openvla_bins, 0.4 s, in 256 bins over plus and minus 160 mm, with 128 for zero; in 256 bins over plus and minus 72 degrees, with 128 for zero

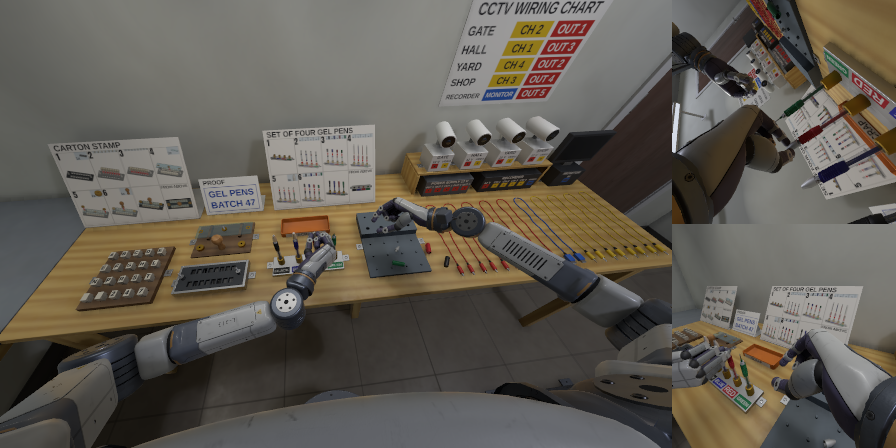R 121 1 640, -73 49 48, -34 -87 36, 10, tips 15 29 125, 15 65 126, 7 44 74, -10 40 66, -22 39 59. L -60 35 643, -29 -71 64, -96 20 -21, 0, tips 16 -36 124, 16 -56 125, 6 -44 72, -10 -40 64, -21 -39 58. Base. Head -7 49. Camera 654, 0 -66 -75

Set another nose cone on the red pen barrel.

128 128 128 128 128 128 27 128 128 128 128 128 128 128 128 128 128 128 128 128 128 128 128 131 131 128 128 128 0 128 128 128 128 129 128 128 128 128 128 128 128 128 128 128 128 128 128 128 128
